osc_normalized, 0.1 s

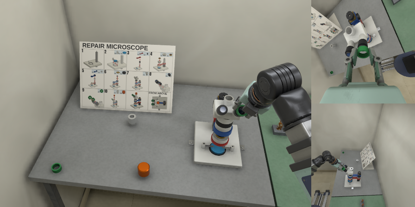R 295 -497 313, 10 -50 -86, -87 38 -32, 33. Base. Camera 486 142 891, 9 -73 -67, -99 -12 1

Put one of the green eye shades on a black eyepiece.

[-0.003, -0.009, -0.009, 0.000, 0.000, 0.000, 1.00, 0.000, 0.000, 0.000]
